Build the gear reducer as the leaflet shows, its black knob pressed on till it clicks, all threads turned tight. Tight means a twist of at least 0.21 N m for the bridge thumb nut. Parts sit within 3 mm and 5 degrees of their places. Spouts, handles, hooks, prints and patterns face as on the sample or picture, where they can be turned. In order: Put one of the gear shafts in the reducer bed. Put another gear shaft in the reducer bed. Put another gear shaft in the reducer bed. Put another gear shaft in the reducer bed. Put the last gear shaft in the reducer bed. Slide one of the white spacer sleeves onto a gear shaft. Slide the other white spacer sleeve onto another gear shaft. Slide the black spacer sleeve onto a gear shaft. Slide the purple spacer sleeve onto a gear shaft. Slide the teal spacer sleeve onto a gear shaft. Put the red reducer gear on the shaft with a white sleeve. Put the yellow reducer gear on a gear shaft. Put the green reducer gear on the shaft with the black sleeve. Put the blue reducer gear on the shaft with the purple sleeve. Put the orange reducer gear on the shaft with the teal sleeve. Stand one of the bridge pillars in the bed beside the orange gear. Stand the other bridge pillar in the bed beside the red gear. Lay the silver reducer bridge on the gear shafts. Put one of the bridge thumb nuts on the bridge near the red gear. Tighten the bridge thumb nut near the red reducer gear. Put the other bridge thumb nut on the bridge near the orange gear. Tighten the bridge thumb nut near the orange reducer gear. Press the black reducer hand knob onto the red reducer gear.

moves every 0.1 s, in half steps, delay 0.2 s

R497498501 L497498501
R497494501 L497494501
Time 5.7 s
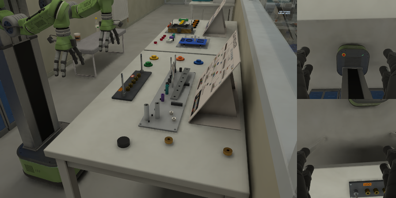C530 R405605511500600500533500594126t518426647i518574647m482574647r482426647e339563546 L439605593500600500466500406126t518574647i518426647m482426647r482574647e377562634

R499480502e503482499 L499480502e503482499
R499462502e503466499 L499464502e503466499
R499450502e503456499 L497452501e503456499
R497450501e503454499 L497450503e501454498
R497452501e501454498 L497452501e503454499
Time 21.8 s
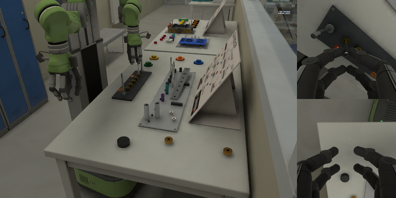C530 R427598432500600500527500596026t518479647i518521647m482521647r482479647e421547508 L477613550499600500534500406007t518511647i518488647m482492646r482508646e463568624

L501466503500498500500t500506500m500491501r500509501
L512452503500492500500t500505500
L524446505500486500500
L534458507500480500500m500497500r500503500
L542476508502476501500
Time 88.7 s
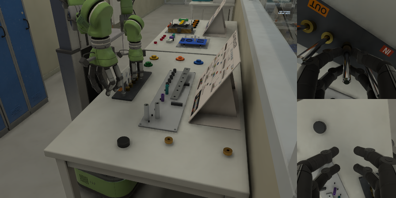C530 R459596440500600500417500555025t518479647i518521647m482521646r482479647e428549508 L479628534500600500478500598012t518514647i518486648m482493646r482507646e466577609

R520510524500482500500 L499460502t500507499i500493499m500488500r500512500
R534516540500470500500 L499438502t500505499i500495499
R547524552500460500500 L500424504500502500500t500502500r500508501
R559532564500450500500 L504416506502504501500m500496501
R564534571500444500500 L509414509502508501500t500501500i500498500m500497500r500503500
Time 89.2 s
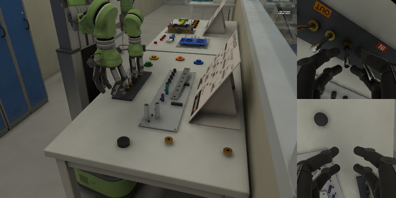C530 R465600446500600500408500540025t518479647i518521647m482521646r482479647e428551513 L479617533500600499478501598026t518521646i518479647m482482646r482518646e466574607

R567536575500442500500 L518424515500516500500r500502500
R568536573501442498500 L526440521500524500500m500498500
R568536573501442498500 L532464526502528501500t500501500
R568536573499444497500 L534482527503530499500
R566536572501444498500 L538494528501532498500
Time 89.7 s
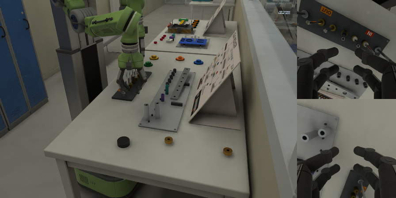C530 R481609463499600500400499493025t518479647i518521647m482521646r482479647e428554518 L483599536500600499490501599028t518522646i518478647m482478646r482522646e467564606

R562534566501446498500 L540498532500536500500
R557528559501452498500 L552498539500544500500
R549524551501460498500 L561500545501552498500
R538520542501468498500 L562500548499554497500
R529516533501474498500 L557498544501552498500
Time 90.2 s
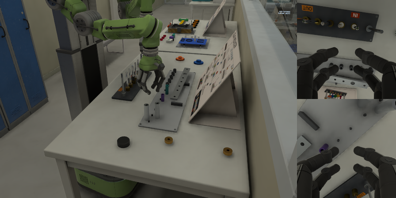C530 R500619482499600500419499441025t518479647i518521647m482521646r482479647e433558519 L497596546499600500529500596029t518522646i518477647m482478646r482522646e466559612

R519510522501482498500 L549498538501544498500
R511506514501490498500 L539500531501536498500
R506502507501496498500 L526500521501524498500
Re500502500 L515500511501514498500e496466505
L506498505501508498500
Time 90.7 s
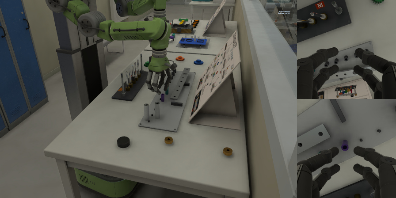C530 R506623489499600500431500428025t518479647i518521647m482521646r482479647e435558519 L510596556500600500563500577029t518522646i518477647m482478646r482522646e465556614

L499498502500502500500
hold
L499498502
R497500501
R497508501
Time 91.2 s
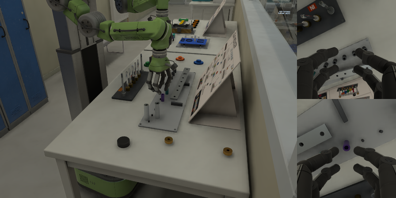C530 R507623489500600500431500428025t518479647i518521647m482521646r482479647e435559519 L512596557500600500569500573029t518522646i518477647m482478646r482522646e464552614

R497516501t500504499i500497500m500498500r500503500
R497522501498498499500t500506499i500495500m500496500r500505500
R500522500t500506500i500495500m500496500r500505500
R500518500500500500500t500505500i500495500m500496500r500505500
R500512500t500504500i500495500m500496500r500505500
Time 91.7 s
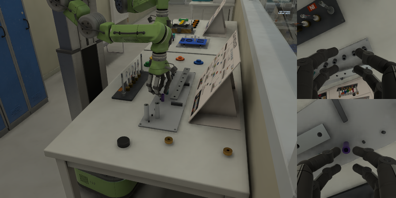C530 R506628489500600500432500427016t518485646i518517647m482518646r482483647e435560519 L512596557500600500568500573029t518522646i518477647m482478646r482522646e464552614

R497508501t500505500i500495500m500496500r500505500
Rt500499500i500499500m500496500r500505500
Rt500499500m500495500r500505500
Ri500500499r500505500
Rm500495500r500506500
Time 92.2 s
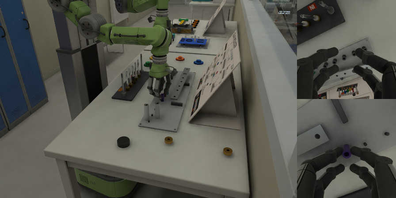C530 R506629489500600500431500427012t518487647i518515647m482513646r482489647e436561519 L512596557500600500568500573029t518522646i518477647m482478646r482522646e464552614

Rm500495500
Rm500495500
Rt500502499i500497499m500498499r500503498
Rt500506498i500492498m500493497r500508496
Rt500510496i500487495m500489494r500513493
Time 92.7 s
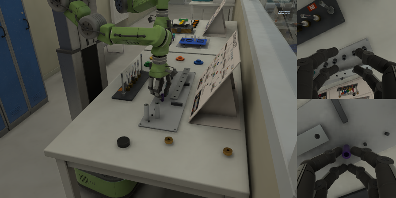C530 R506630489500600500431500427013t518486647i518515647m482508647r482494647e436561519 L513596557500600500568500573029t518522646i518477647m482478646r482522646e464552614

Rt500507498i500490497m500491496r500510496
Rr500510496
Rt500505498i500493497m500493497r500508497
Rt500504499i500495498m500495498r500506498
R497496501t500504498r500506497
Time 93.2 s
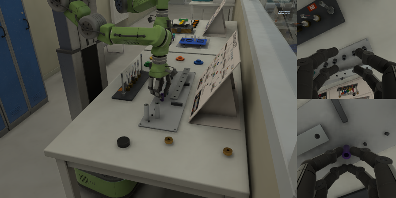C530 R506630489500600500431500427009t518488647i518513646m482507646r482495647e436561519 L512596557500600500568500573029t518522646i518477647m482478646r482522646e464552614

R497484503i500494498
R493470506
R483458518
R471450531
R461454537m500494497r500507497
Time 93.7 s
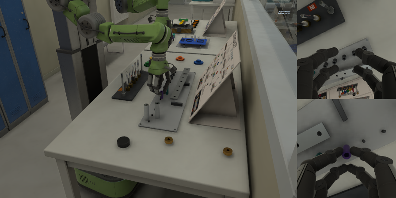C530 R505624491500600500431500427010t518488646i518514646m482507646r482495646e433559520 L513596557500600500568500573029t518522646i518477647m482478646r482522646e464552614

R457464542t500505498i500492497m500492496r500508496
R457472542t500506498i500490496m500491496r500510496
R457474542t500507497i500489496m500490496r500511495
R449470549t500508497i500488495m500489495r500512494
R440466558t500509496i500487495m500487494r500513493
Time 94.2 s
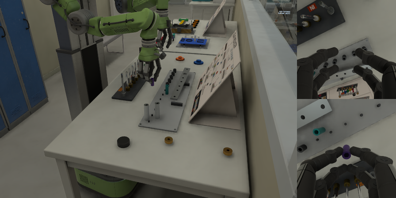C530 R494614501500600499431500427009t518488646i518513646m482507646r482496646e420556525 L512596557500600500568500573029t518522646i518477647m482478646r482522646e464552614

R441466557e438496511
R446470550r500513494e447506506
R457476542t500508497
R464482534
R460480539
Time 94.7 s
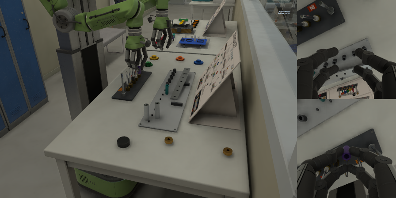C530 R480606514501600499431500427007t518489646i518512646m482507646r482496646e406555528 L512596557500600500568500573029t518522646i518477647m482478646r482522646e464552614

R452478546t500507497i500491496m500489495r500511495
R459486541t500506498i500492497m500490496r500510496
R472496527i500491496m500489495r500511495
R485504513i500492497m500490496r500510495
R496506505t500503499i500496499m500494498r500506498
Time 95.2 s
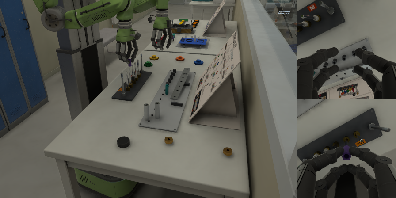C530 R469601525500600499431500427007t518489646i518512646m482507646r482496646e393553525 L512596557500600500568500573029t518522646i518477647m482478646r482522646e464552614

R501504503
Rr500506497
Ri500495498
hold
R498502499
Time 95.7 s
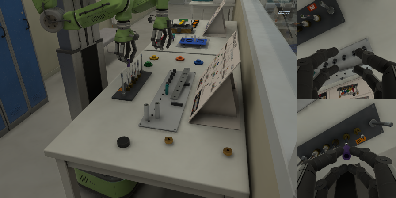C530 R469602526500600500431500427008t518488647i518513646m482508647r482496647e393554525 L512596557500600500568500573029t518522646i518477647m482478646r482522646e464552614

R502504496504500502500e508508506
R506508492505500504500e517512510
R505512494503500503500e515514507 Le500500500
R503514497
R499516502
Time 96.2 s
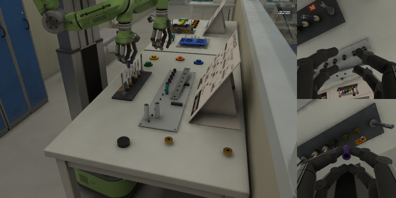C530 R469604524498600502431500427008t518488647i518513646m482508647r482496646e395555526 L512596557500600500568500573029t518522646i518477647m482478646r482522646e464553614

R499516502
R497516501494498493500
R497516503488500488500
R497516503485500484500
R497516503487500485500
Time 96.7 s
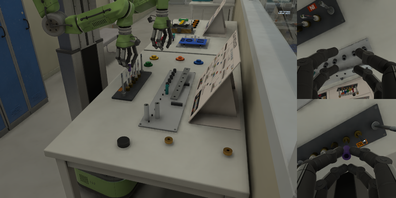C530 R469609524502600498432500427008t518488647i518513646m482508647r482496646e392559525 L512596557500600500568500573029t518522646i518477647m482478646r482522646e464553614

R499526502492500490500
R500536500
R500542500
R499544502
R499540502
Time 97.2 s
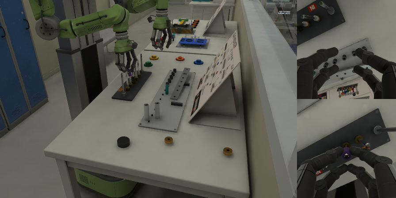C530 R469617524510599491432500427008t518488647i518513646m482508647r482496646e387562522 L512596557500600500568500573029t518522646i518477647m482478646r482522646e464553614

R500534500
R497526501
R499518502
hold
hold
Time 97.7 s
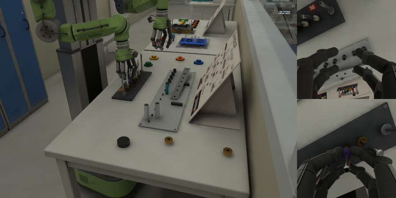C530 R469625525510599491432500427008t518488647i518513646m482508647r482496646e387564521 L512596557500600500568500573029t518522646i518477647m482478646r482522646e464553614

R498500499
hold
hold
hold
hold
Rt500503499i500497499m500495498r500504498
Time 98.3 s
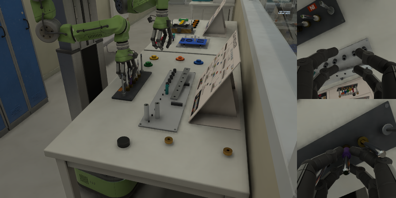C530 R469626524510599491432500427008t518488647i518512646m482508647r482496646e387564521 L512596557500600500568500573029t518522646i518477647m482478646r482522646e464553614

R500498500t500501500i500499500m500498500r500502500
Rt500499500i500501500m500501500r500499500
Rt500499500i500501500m500501500r500499500
Rt500498500i500502500m500502500r500498500
R499496502t500497500i500503500m500503500r500498500
R499482502t500494500i500506500m500507500r500493500e502508501
R500462500t500492500i500508500m500511500r500486500
R500436500t500495500i500506500
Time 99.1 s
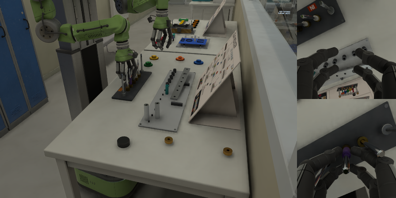C530 R469625524510599491432500427014t518485647i518515646m482511647r482493647e387564521 L512596557500600500568500573029t518522646i518477647m482478646r482522646e464553614

R501418503i500502500
R502420501
R508434497
R525462489501500503500
R541490483503500503500
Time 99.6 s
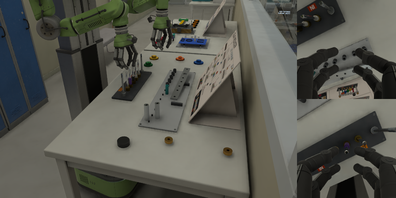C530 R470605524510599491432501427026t518479647i518521646m482521647r482480647e389560522 L512596557500600500568500573029t518522646i518477647m482478646r482522646e464553614

R547508480503500503500
R547516480503500503500
R547520480501500503500
R548522478501500503500
R562526471503500503500
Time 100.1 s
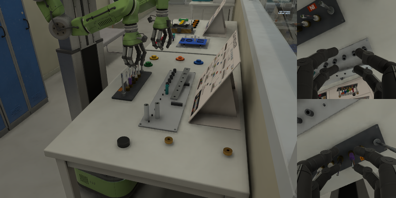C530 R482607519506600494432500427026t518479647i518521646m482521647r482479647e403563526 L512596557500600500568500573029t518522646i518477647m482478646r482522646e464553614

R578532465505500504500
R584536461505500504500
R581536462505502502500
R571530469504502502500
R558524474502500501500
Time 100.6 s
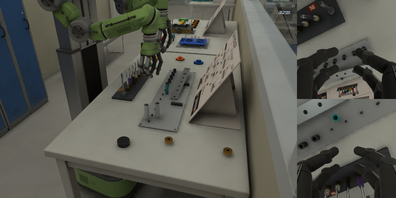C530 R502616510501600498431500427026t518479647i518521646m482521647r482479647e427566524 L512596557500600500568500573029t518522646i518477647m482478646r482522646e464553614

R539516483502500501500
R521508492
R508502497
hold
hold
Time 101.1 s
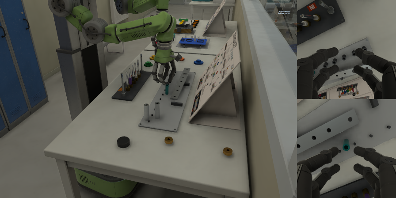C530 R513620505500600500431500427026t518479647i518521646m482521647r482479647e438566521 L513596557500600500568500573029t518522646i518477647m482478646r482522646e464553614

R497500501
hold
hold
R497508501
R497520503t500504499i500498500m500496499r500504499
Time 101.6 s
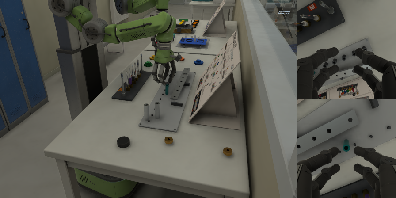C530 R512620505500600500431500427026t518479647i518521646m482521647r482479647e438566522 L513596557500600500568500573029t518522646i518477647m482478646r482522646e464553614

R497526503t500506499i500495500m500494499r500506499
R497526501t500505500m500494500r500506500
R498522499t500504500i500495500m500495500r500505500
R500516500t500504500i500495500m500495500r500505500
Rt500504500i500495500m500495500r500505500
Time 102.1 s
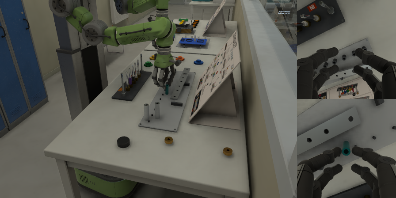C530 R512626506500600500431500427016t518484646i518517646m482516647r482485647e437568522 L512596557500600500568500573029t518522646i518477647m482478646r482522646e464553614

R497500501t500504500i500495500m500495500r500505500
Rt500499500i500501500m500495500r500505500
Ri500501500m500495500r500505500
Rm500495500r500505500
Rt500504499i500494498m500497498r500503498
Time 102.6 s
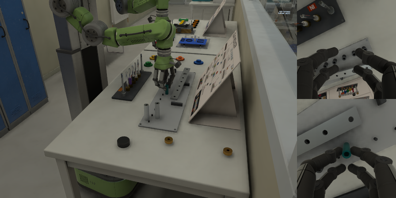C530 R512627505500600500431500427013t518486647i518515647m482508647r482492647e437569522 L512596557500600500568500573029t518522646i518477647m482478646r482522646e464553614

Rt500507498i500489496m500493496r500507496
Rt500511496i500485494m500488493r500512493
Ri500485494
Rm500489495r500511495
hold
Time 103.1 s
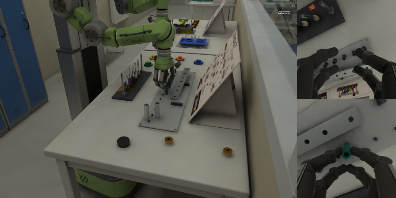C530 R512628505500600500431500427009t518488646i518513646m482506645r482495645e437569522 L513596557500600500568500573029t518522646i518477647m482478646r482522646e464553614

R495488502
R490476502
R475466506
R458458509
R450460512
R448466513
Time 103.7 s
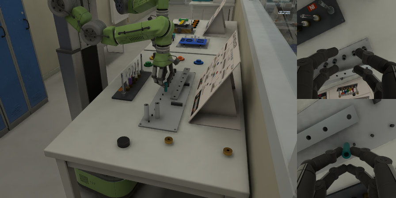C530 R510623506500600500431500427009t518488646i518513646m482506645r482495645e434568522 L513596557500600500568500573029t518522646i518477647m482478646r482522646e464553614

R448470512
R448472512
R438468516
R426460517
R429462516
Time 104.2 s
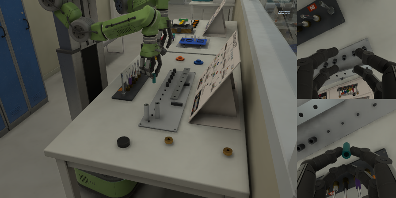C530 R494613509501600500431500427009t518488646i518513646m482506645r482495645e418564526 L512596557500600500568500573029t518522646i518477647m482478646r482522646e464553614

R438468516
R450474512
R456478509
R450476512e456486509
R443474514e451492511
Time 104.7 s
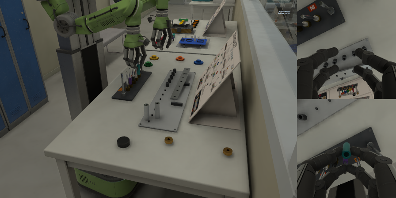C530 R478604513501600500431500427009t518488646i518513646m482506645r482495645e403559529 L512596557500600500568500573029t518522646i518477647m482478646r482522646e464553614

R450482512e459498508 Le500500500
R465494508
R482504505
R495508502
hold
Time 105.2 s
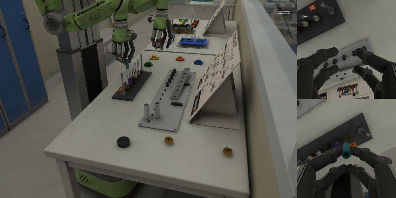C530 R466599516501600500431500427009t518488646i518513646m482506645r482495645e393558531 L512596557500600500568500573029t518522646i518477647m482478646r482522646e464553614

hold
hold
hold
R498506499504500502500
R500514500
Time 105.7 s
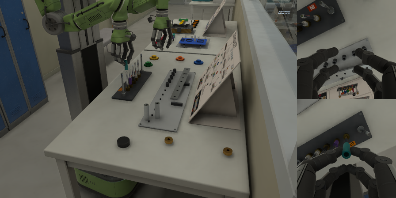C530 R466600516500600500431500427009t518488646i518513646m482506645r482495645e393558531 L512596557500600500568500573029t518522646i518477647m482478646r482522646e464553614

R500516500502500501500
R500520500
R500532500
R499546502
R499556502i500487495
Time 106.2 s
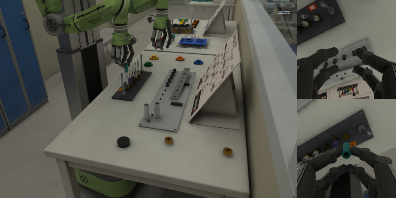C530 R466605516499600502431501427009t518488646i518513646m482506645r482495645e393561531 L512596557500600500568500573029t518522646i518477647m482478646r482522646e464553614

R498560499501500498500
R498552499
R499542502
R499530502500500500500
R500518500
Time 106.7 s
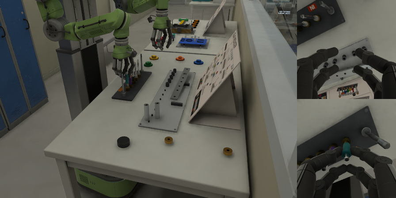C530 R466618516499600502431501427009t518488646i518513647m482506645r482495645e392566532 L512596557500600500568500573029t518522646i518477647m482478646r482522646e464553614

R500508500
hold
hold
Rt500505498i500493498m500495498r500505498
Rt500501500i500499500m500499500r500501500
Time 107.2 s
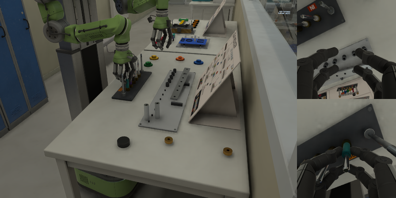C530 R466623516499600502431501427009t518488646i518513646m482506645r482495645e392567532 L512596557500600500568500573029t518522646i518477647m482478646r482522646e464553614

R500498500t500499500i500501500m500501500r500499500
Rt500498500i500501500m500502500r500498500
Rt500498499i500502499m500502499r500498499
R499496502t500497500i500503500m500503500r500497500 L502500501
R499482502t500492500i500508500m500511501r500488501 L519504502
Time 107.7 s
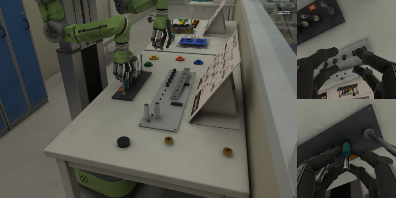C530 R466623516499600502431501427013t518486646i518515647m482508646r482492646e392567532 L512596557500600500568500573029t518522646i518477647m482478646r482522646e464553614

R500462500t500494500i500506500m500511501r500488501 L540508505
R498438499i500503500m500509501 L564510509
R501422498m500505500r500495500 L584514510
R512430492500508500500 L596518511
R525448485499518502500t500498500i500502500m500503500r500497500 L602518512
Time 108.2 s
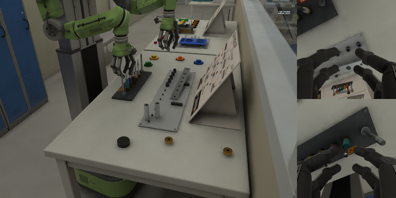C530 R466610516500600502431501427026t518479646i518521647m482520647r482480646e393563532 L526599559499600500568500573029t518522646i518477647m482478646r482522646e470554609

R545468470499534502500 L602518512
R561484458500546500500m500502500 L602518512
R574492448500554500500 L602518512
R580492444500560500500e591498474 L602518514
R581492443498564499500e589486468 L602518514
